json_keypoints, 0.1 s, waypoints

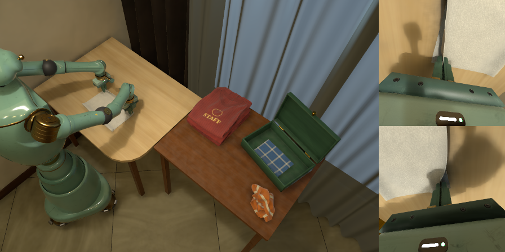R 528 -131 21, -7 1 -100, 100 0 -7, 2. L 535 128 22, -7 0 -100, -100 0 7, 2. Base. Camera -85 -1130 1615, 41 34 -84, 66 -75 2
{"right": {"points": [536.7, -131.8, 140.5, 517.6, -131.2, 21.6, 539.4, -131.1, 20.0]}, "left": {"points": [543.4, 128.7, 142.1, 523.6, 128.4, 23.3, 545.6, 128.5, 21.7]}, "base": [0.0, 0.0, 0.000]}

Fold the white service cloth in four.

{"right": {"points": [536.8, -131.8, 140.0, 513.0, -131.2, 21.3, 544.8, -131.1, 19.2]}, "left": {"points": [542.6, 129.1, 140.6, 517.7, 128.8, 22.2, 549.6, 128.9, 19.8]}, "base": [-0.4, 0.0, 0.000]}
